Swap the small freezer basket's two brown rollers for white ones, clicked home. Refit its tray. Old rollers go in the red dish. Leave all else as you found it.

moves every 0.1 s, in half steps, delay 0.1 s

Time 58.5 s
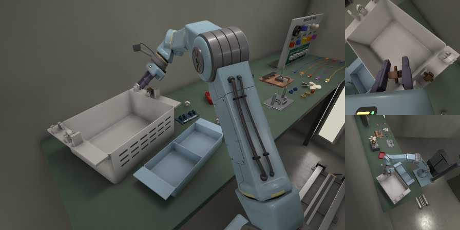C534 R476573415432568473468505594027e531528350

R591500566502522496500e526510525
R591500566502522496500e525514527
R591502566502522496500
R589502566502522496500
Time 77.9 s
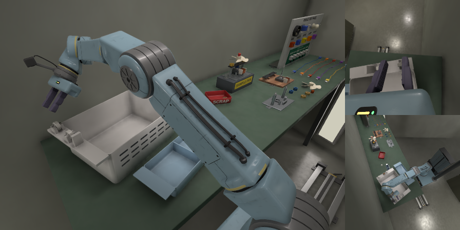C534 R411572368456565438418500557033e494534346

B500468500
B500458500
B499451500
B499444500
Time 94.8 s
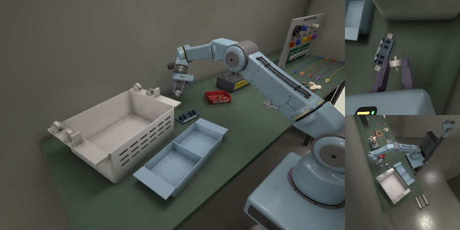C534 R506601450476572435406500535027e568549422

R433440455500516500500
R433440455500516500500
R431438454500516500500
R433442455500516500500
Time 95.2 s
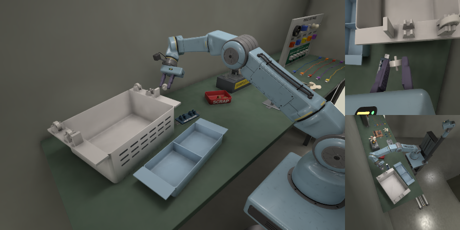C534 R491587440468572438411501546027e563543413

R439450460499514502500
R451468467499514502500
R465486476500512500500
R480508487
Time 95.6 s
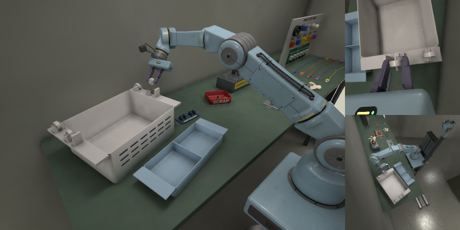C534 R479578432462572442417501556027e559540406

R493522497500502500500
R499520502
R502512501
hold
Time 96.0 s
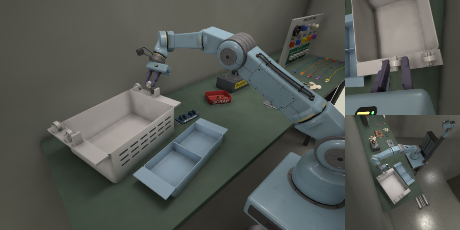C534 R477581431460572442418501557027e557540405

R500504500
Re495498491
hold
hold
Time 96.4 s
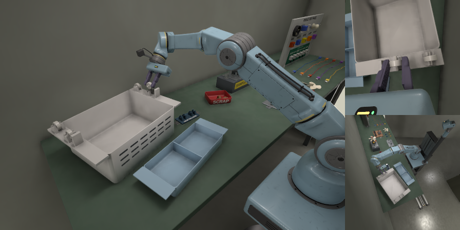C534 R478582431460572442418500557027e557540404

hold
R500504500
R500506500
R500510500
R500510500
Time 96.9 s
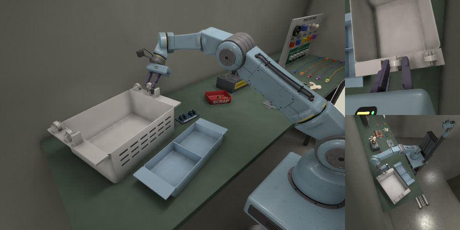C534 R478583431461572442418501557027e557540404

R500514500
R500514500
R500510500
hold
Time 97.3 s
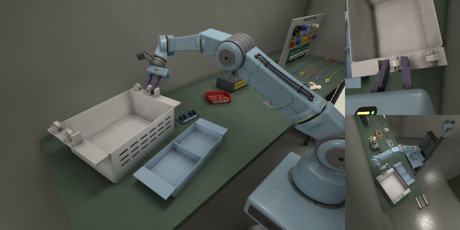C534 R478586431461572442418501557027e556541404

hold
hold
R500510500
R500520500
R500526500
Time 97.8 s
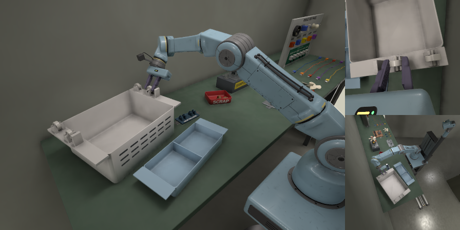C534 R478587431461572442418501557027e556541404

R500528500
R500538500
R498548499
R498550499
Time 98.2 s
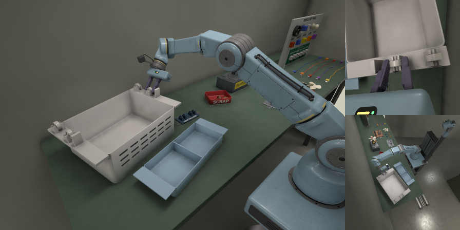C534 R478588431460571442418500557027e556541405

R498550499503500499500
hold
hold
R496530498
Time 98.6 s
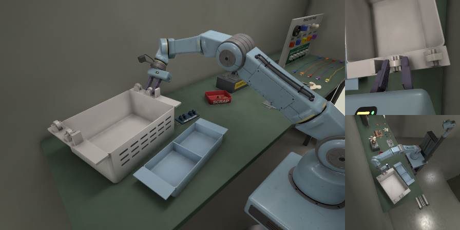C534 R478588431460571442418500557026e556541405

R496512498
R498502499
R498494499
R498490499
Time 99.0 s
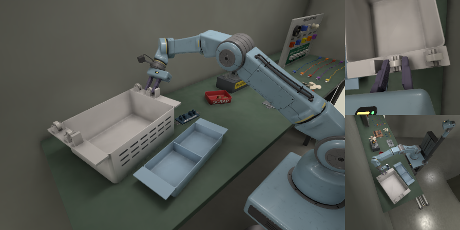C534 R478588431460572443418500557027e556541404

R498488499
hold
hold
hold
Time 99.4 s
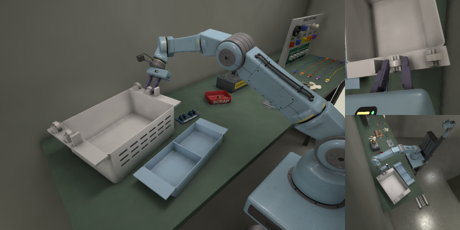C534 R478587431461572443418500557027e556540404

R501502503
R501508503497500501510
R500506500499500502506
hold
hold
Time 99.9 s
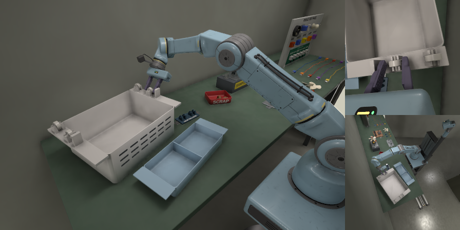C534 R478588431460572443418500557036e556541404

hold
hold
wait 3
R502502501
hold
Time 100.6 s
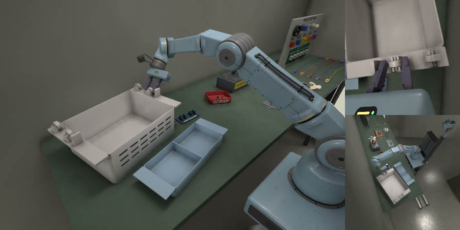C534 R478588431460572443418500557033e556540404

hold
hold
R497482501
R497464503498500499487
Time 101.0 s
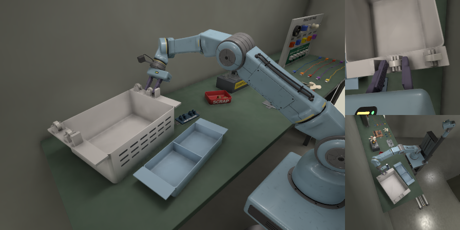C534 R478588431460572443418500557033e556540404

R501456498
R506460487
R518472464499502502500
R531490446497502503500
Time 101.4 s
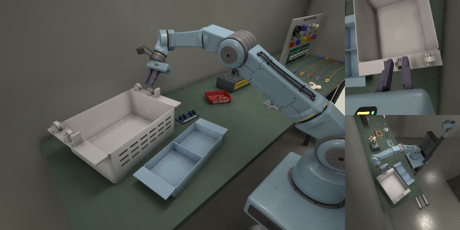C534 R478579429460571442418500557020e557538403

R542502431
R547510424497502501500
R547512418497502501500
R551516415497500503500
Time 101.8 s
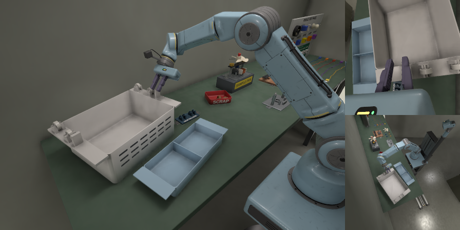C534 R488580414458569442419500559020e565521392

R554518408497500503500
R557516407
R554516408497500501500
R553518410495502502500
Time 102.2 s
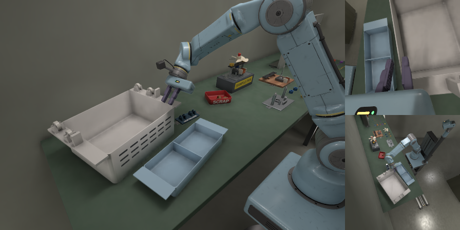C534 R499583394456567441419499559020e574509381

R556516409
R557516407497500501500
R554516408495500502500
R555520406
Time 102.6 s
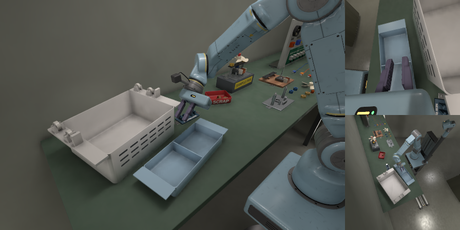C534 R512587374454565439420500560020e584501371

R551528413497502501500
R546540422497502503500
R533548445
R517546471497500501500e474512499
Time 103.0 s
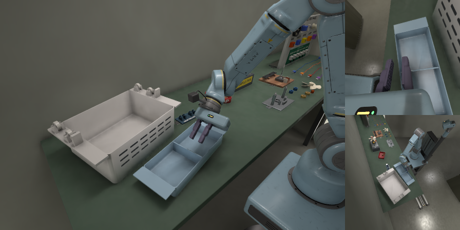C534 R522594357452562438421500561020e589497365

R507536488
hold
hold
hold
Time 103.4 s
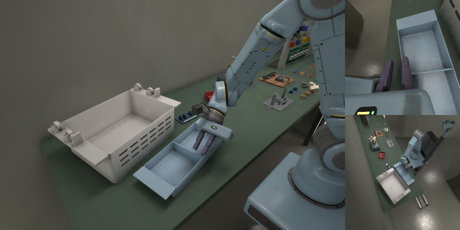C534 R524600354452561438421500561020e585499366

hold
hold
R500512500503500497500
R501526498507500494500
R502542496510500491500
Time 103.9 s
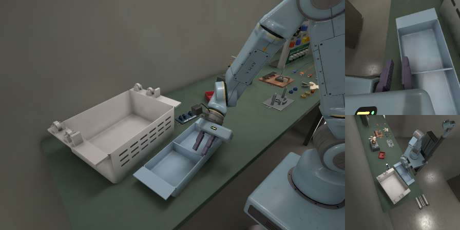C534 R524602354453563439421500561020e585499366

R503550497510500491500
R503548497507500494500
R503542497503500497500
R505532498
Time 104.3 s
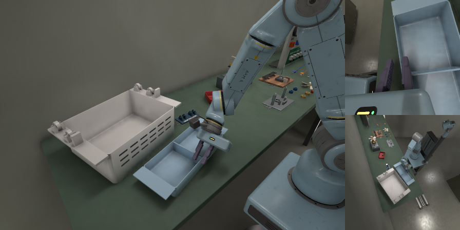C534 R525612353456569443421500561020e578502366

R505522498
R503510497
hold
R500500500
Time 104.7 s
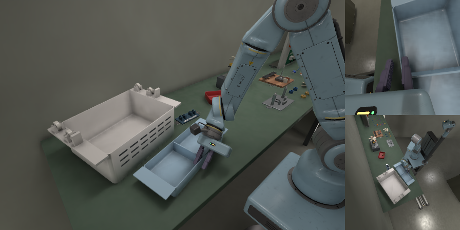C534 R525616353456569443421500561020e574505367

R500500500500500500480
hold
R500500500
hold
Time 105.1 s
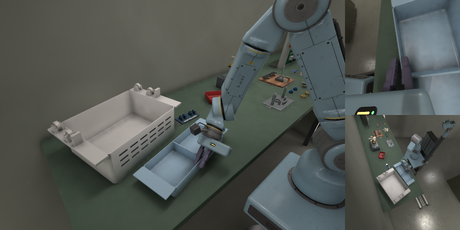C534 R525616353456569443421500561004e574505367

hold
hold
R500482500
R499458502
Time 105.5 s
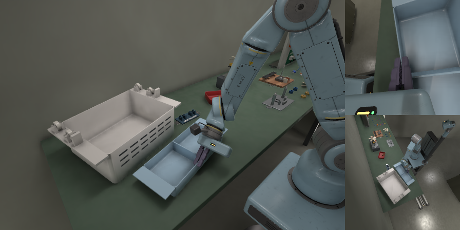C534 R525616353456569443421500561002e574505367

R499430502
R495410502
R488396503500498500500
R480392506
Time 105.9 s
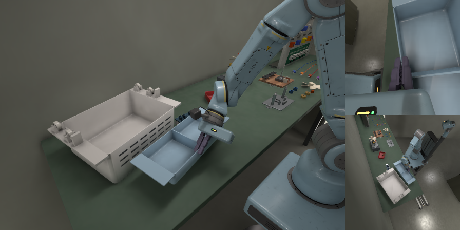C534 R525600353456569443421501561002e586498363

R468394514501498503500
R457400518501498503500
R443412521500498500500
R430422526500498500500
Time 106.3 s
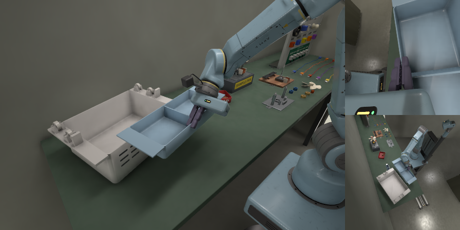C534 R517577356457569442420501560002e598493359

R419436530
R408448536501498503500
R403464536
R400474539
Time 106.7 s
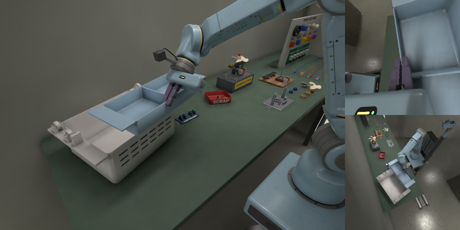C534 R498564363458570442419501558002e590496361

R398482538499500502500
R398486538499498502500
R401488537
R406488535
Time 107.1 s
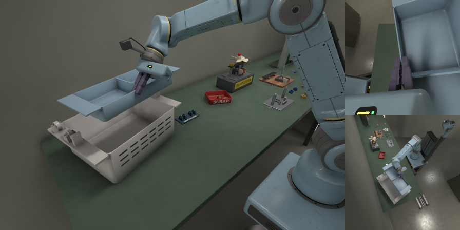C534 R476560371459569441418501557002e572506367

R414492532
R422496529501500503500
R432500525
R451512518
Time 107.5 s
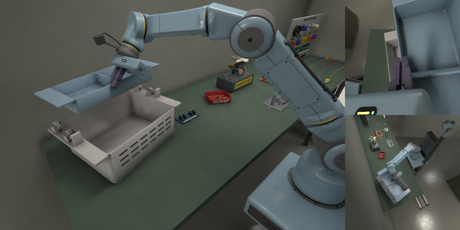C534 R458559377459570441418501557002e556521374

R472518509
R489512504
R497504501500498500500
hold
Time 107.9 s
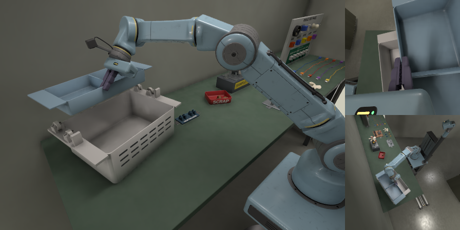C534 R453562379459569441418501557002e549530377

R500498500502500501500
hold
hold
hold
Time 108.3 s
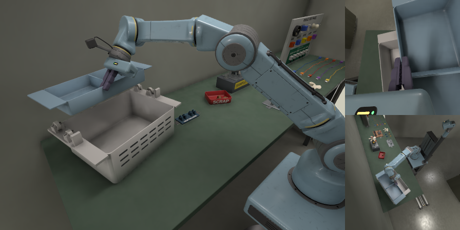C534 R453562379459569441418500557002e549531377

R505514504
R508530508
R511548514
R513558515
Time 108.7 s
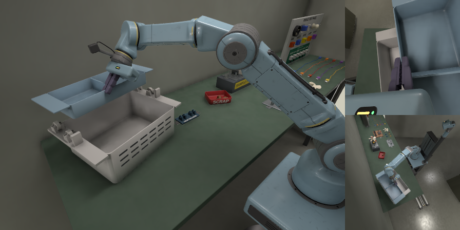C534 R454566380459569441418500557002e549530378

R512562512e501498498
R508556508
R504546502
R501534503
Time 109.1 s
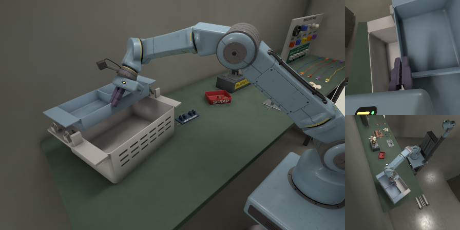C534 R456579382459569440418500557002e549530378

R499526502
R497524501
R500520500
R500516500
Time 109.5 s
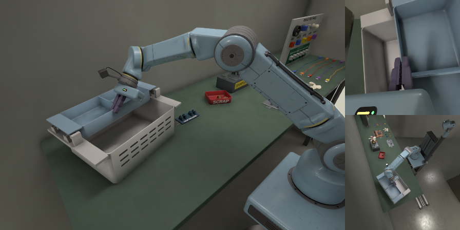C534 R455585382459569441418500557002e548531379

R502510501
hold
hold
R500506500
R500504500499502497514
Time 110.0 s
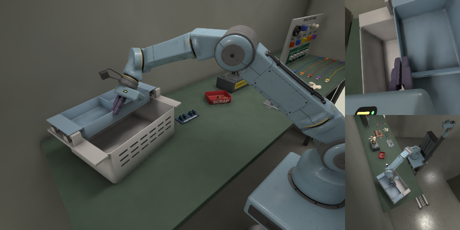C534 R456586382458569441418499557002e548531379

R500502500
hold
hold
hold
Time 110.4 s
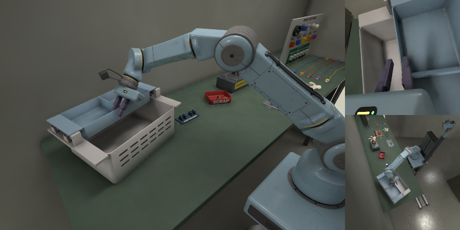C534 R456586382459569441418500558020e548531378

hold
R499482502499500502500
R497462503497500503540
R497442503495500502540
R496430500494500504540
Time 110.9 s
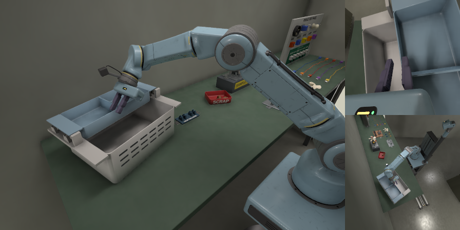C534 R455582382458568440418500558020e549531379

R499416497494498504540
R503412497494498504532
R503428497496500505500
R502450496496500505500
